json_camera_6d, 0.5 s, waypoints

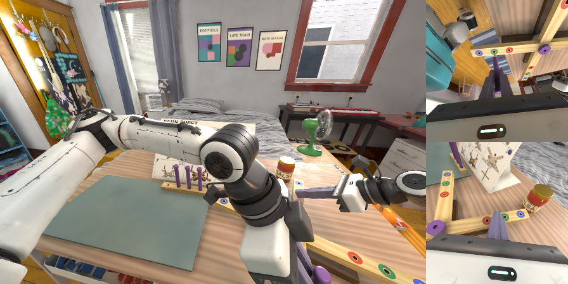R 313 184 507, -51 33 79, 75 -29 60, 0. L 155 231 219, 52 85 14, 42 -39 82, 14. Base. Camera 476, 0 -90 -43
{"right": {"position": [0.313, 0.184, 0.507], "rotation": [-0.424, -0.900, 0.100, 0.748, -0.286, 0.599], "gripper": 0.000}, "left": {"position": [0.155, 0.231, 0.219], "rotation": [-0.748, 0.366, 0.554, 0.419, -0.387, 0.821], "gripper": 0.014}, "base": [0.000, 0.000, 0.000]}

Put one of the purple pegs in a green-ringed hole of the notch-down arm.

{"right": {"position": [0.312, 0.184, 0.507], "rotation": [-0.424, -0.900, 0.100, 0.748, -0.286, 0.599], "gripper": 0.000}, "left": {"position": [0.160, 0.241, 0.220], "rotation": [-0.744, 0.370, 0.557, 0.421, -0.388, 0.820], "gripper": 0.007}, "base": [0.000, 0.000, 0.000]}
